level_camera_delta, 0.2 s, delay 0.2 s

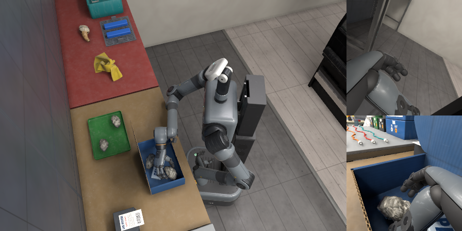R -57 1492 624, 44 81 -38, -53 -11 -84, 65, tips 17 4 124, 27 85 125, 6 86 125, -13 41 61. L 203 1809 866, 66 46 59, 70 -10 -71, 65, tips 17 -6 124, 27 -87 125, 6 -87 124, -13 -40 67. Base. Camera 2343, -2 83 56, 100 2 0

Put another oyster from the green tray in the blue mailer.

R498488503500500500499t500502500i500502500m500502500r500499505 L500500500500500500501t500500500i500500500m500501500r500500500 B500500500
